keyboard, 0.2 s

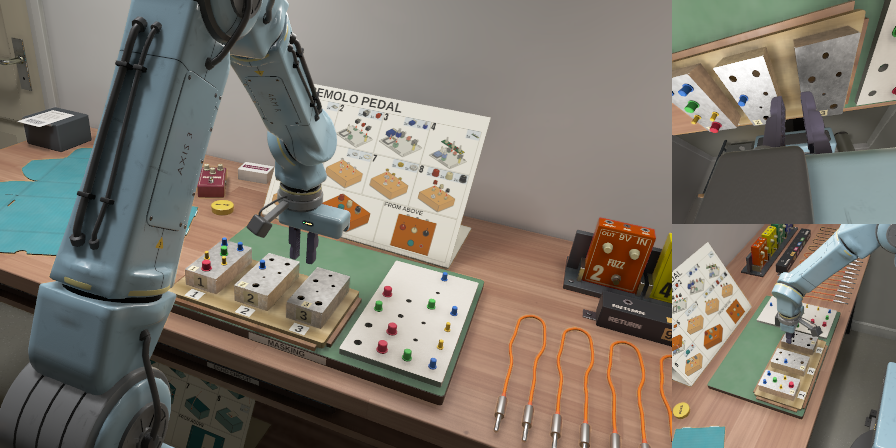R -30 473 779, 0 100 1, 92 1 -40, 17. Base. Camera 1441, 3 47 88, 100 -6 0

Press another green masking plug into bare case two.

> d44 s12
